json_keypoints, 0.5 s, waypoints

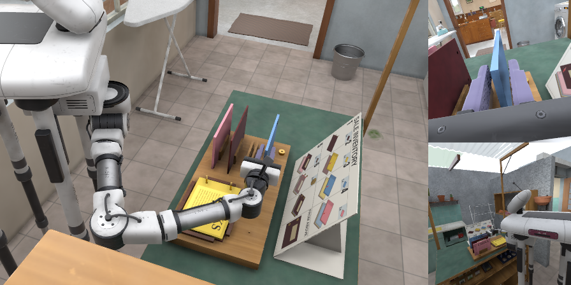R 722 -91 155, 40 92 3, 92 -40 1, 24. Camera 437 -936 916, 10 75 -65, 99 -9 6
{"arm": {"points": [673.9, -200.9, 151.7, 701.5, -82.1, 154.9, 741.7, -99.5, 155.2]}}

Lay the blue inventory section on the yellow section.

{"arm": {"points": [676.2, -196.5, 152.8, 714.6, -82.4, 155.0, 733.0, -90.3, 155.2]}}
